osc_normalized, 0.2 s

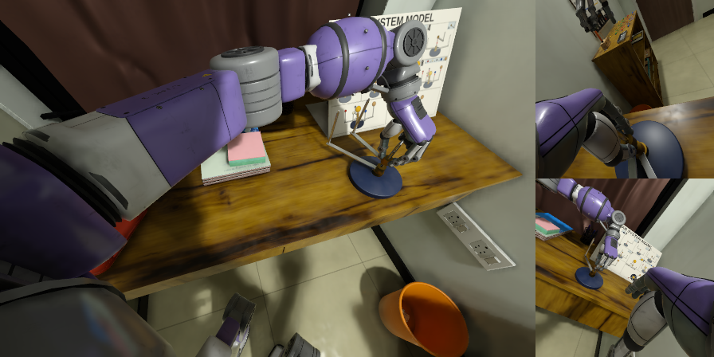R 399 -337 200, 21 15 -97, 79 56 26, 96, tips 15 -12 123, 21 106 124, 4 106 125, -13 107 122. L 584 -69 83, -3 -1 -100, 31 95 -2, 13, tips 15 -31 124, 23 -59 126, 7 -59 125, -10 -43 56. Base. Head 30 55. Camera 182 36 417, 50 29 -82, 50 -87 0

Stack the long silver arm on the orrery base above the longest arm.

[0.000, 0.000, 0.000, 0.000, 0.000, 0.000, -1.00, 0.000, 0.000, 0.000, 0.000, 0.000, 0.000, 0.000, 0.000, 0.000, 0.000, 0.000, 0.000, 0.001, 0.000, -0.074, 0.000, 0.000, 0.000, 0.99, 0.000, 0.000, 0.000, 0.000, 0.000, 0.000, 0.000, 0.000, 0.000, 0.000, 0.000, 0.000, 0.000, 0.000, 0.000, 0.000, 0.000]
